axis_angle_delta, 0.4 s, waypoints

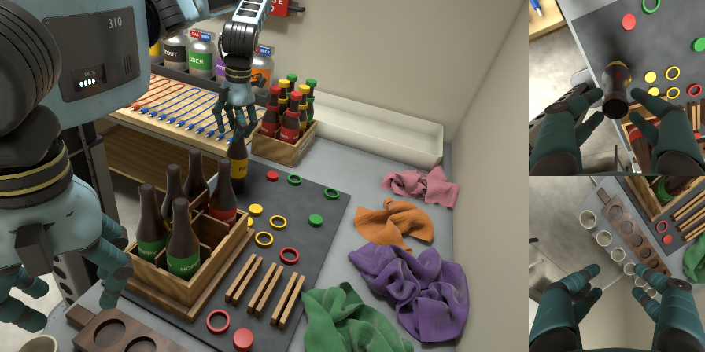R 430 -350 310, 0 0 -100, 64 77 0, 43, tips 19 -29 131, 19 30 131, -19 30 131, -19 -29 131. L 312 192 210, 0 0 -100, 94 -34 0, 35, tips 19 26 131, 19 -26 131, -19 -26 131, -19 26 131. Base. Camera 651 -456 608, -28 76 -59, 90 42 11

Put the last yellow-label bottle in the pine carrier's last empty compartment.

right position: 0.0 0.0 0.0; rotation: 0.99 0.13 0.01 0.3; gripper: 4.3; index: 0.0 0.0 0.0; middle: 0.0 -0.1 0.0; ring: 0.0 -0.1 0.0
left position: 0.0 -0.1 -1.9; rotation: -0.12 -0.43 -0.89 0.5; gripper: 1.1; thumb: 0.0 -0.9 0.0; index: 0.0 0.8 0.0; middle: 0.0 0.9 0.0; ring: 0.0 -0.9 0.0
base: 0.0 0.0 0.0
